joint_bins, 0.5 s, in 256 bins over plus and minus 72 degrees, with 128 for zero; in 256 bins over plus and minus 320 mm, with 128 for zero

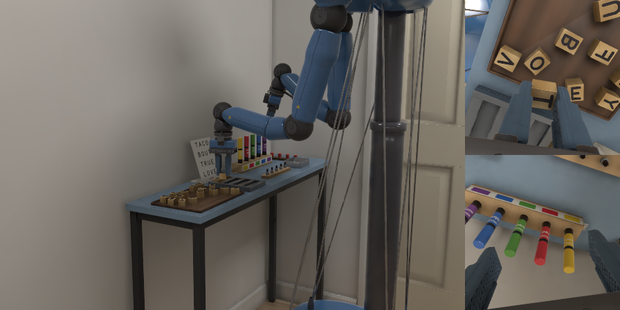R joints 26 -9 138 0 -110 -35, 372 -357 224, 29 -14 -95, -13 97 -19, 94. L joints -23 10 92 0 -102 -69, 464 55 82, 0 1 -100, 100 -3 0, 25. Torso joints 765. Base. Camera -67 2035 531, 24 -95 -18, -97 -24 0

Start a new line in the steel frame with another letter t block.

128 128 128 128 128 128 255 113 141 106 128 138 120 0 128 128 128 128
